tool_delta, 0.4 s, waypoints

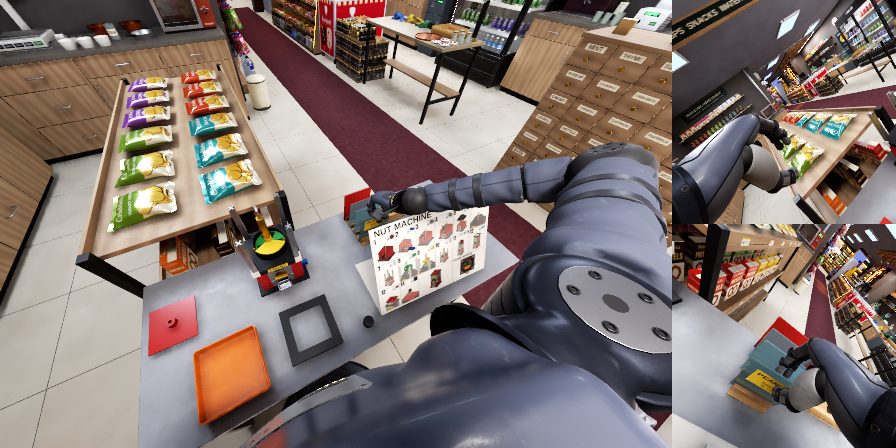R 138 599 500, -4 100 8, -44 -9 89, 19, tips 15 30 124, 23 63 126, 6 64 125, -10 40 66, -21 39 59. L -514 263 125, -1 82 57, 2 57 -82, 35, tips 15 -22 124, 24 -71 125, 7 -71 125, -10 -40 66, -22 -39 59. Base. Head -27 52. Camera 737, 0 79 61, 100 0 0

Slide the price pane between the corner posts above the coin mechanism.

R500500500500500500490t500505500i500494499m500496500r500500500l500500500 L500500500500500500499t500500500i500501500m500500500l501500500 B500500500
